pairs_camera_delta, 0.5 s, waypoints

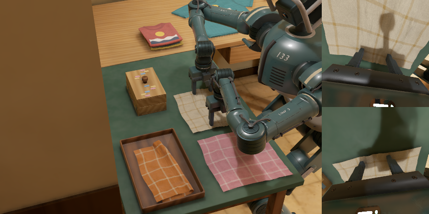R 176 -69 1732, 3 77 64, 96 -20 20, 62. L 230 54 1579, 3 77 63, 96 -21 21, 63. Base. Camera 1062, -3 -77 -63

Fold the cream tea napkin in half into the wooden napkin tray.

R: position x=+0 y=+2 z=+2 rotation rx=-0.1 ry=+0.3 rz=-0.4 grip=-12 | L: position x=+0 y=+3 z=+1 rotation rx=+0.2 ry=-0.1 rz=-0.1 grip=-13 | base forward=+0 left=+0 turn_left=+0.0
